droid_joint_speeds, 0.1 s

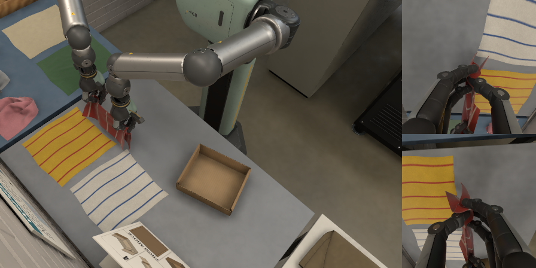R joints 102 42 -117 108 -69 2 -23, 504 -229 134, 2 0 -100, -100 5 -2, 0, tips 0 -7 142, 23 -4 143, 0 11 147, -23 -3 145. L joints 103 -3 -118 84 -63 14 -5, 516 -55 134, 2 1 -100, 100 -5 2, 0, tips 0 8 144, 23 7 143, 0 -10 147, -23 1 144. Torso joints 786. Base. Camera 903 499 1202, -44 -26 -86, -62 78 8

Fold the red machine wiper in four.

[-0.18, 0.19, -0.12, 0.50, 0.25, -0.70, 0.21, 1.00, 0.000, 0.000, 0.000, 0.000, 0.000, 0.000, 0.000, 0.000, 0.000, 0.000, 0.000, 0.000, -0.13, 0.09, -0.06, 0.58, 0.17, -0.73, 0.45, 1.00, 0.000, 0.000, 0.000, 0.000, 0.000, 0.000, 0.000, 0.000, 0.000, 0.000, 0.000, 0.000, -0.008, 0.000, 0.000, 0.00]
